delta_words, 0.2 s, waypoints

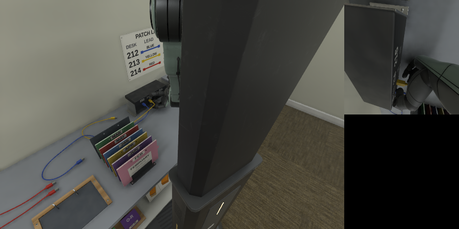R -154 682 871, -95 6 -32, 8 100 -3, 21, tips 22 28 129, 23 84 130, 8 52 89, -13 48 79. Base. Camera 1552, 0 67 74, 100 0 0

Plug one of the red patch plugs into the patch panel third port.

R right 9 near 6 tipaway 0 open 1t500499501i500500500m500500500r500500500 B500500500
